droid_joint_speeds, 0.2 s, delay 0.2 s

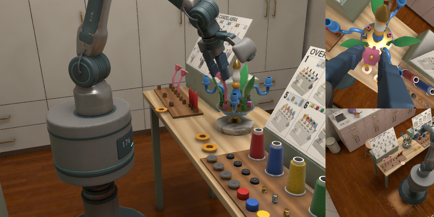R joints 4 13 112 31 47 101, 547 59 996, 23 36 -90, 83 -56 -2, 37. Torso joints 90. Base. Camera 735 -1112 1330, -32 88 -36, 94 33 -5

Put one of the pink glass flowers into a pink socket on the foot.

[0.00, 0.00, 0.00, 0.00, 0.00, -0.01, 0.70, 0.000, 0.000, 0.000, 0.00]
